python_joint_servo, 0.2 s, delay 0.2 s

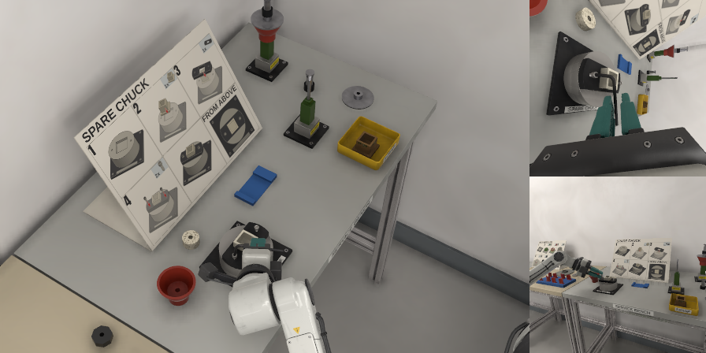R joints -37 50 76 119 103 61 -70, 791 -302 104, 3 -87 -50, 2 -50 87, 15. Torso joints 350. Base. Camera 725 520 1320, 4 -64 -77, -100 -7 0
arm.servo_j([-0.643, 0.868, 1.324, 2.071, 1.803, 1.067, -1.225])
arm.gripper.move(0.015)
torso.move(0.350)
base.move(0.000, 0.000, 0.000)

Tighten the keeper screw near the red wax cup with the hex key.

arm.servo_j([-0.615, 0.966, 1.306, 2.092, 1.795, 1.148, -1.328])
